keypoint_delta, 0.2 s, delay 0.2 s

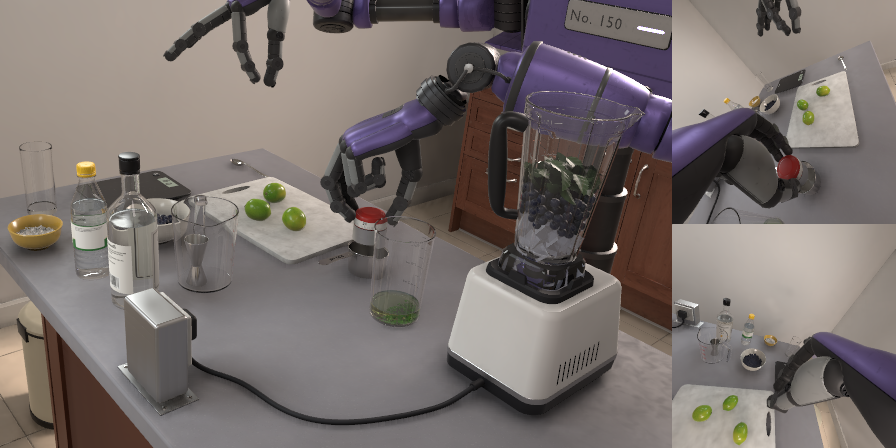R -144 378 1571, 4 97 -23, -93 -5 -35, 97, tips 33 57 223, 36 91 217, 8 268 178, -30 253 170, -67 216 148. L 111 550 1262, 0 100 0, 98 0 -20, 53, tips 26 -41 218, 42 -121 219, 11 -121 219, -18 -74 98, -39 -74 89. Camera 682, 3 42 91, 100 -8 0

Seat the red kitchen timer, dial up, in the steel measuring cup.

R500500500t500500500l500500501 L502519500485500504513500498t501487498i499505499m500506498r500500500l501500500
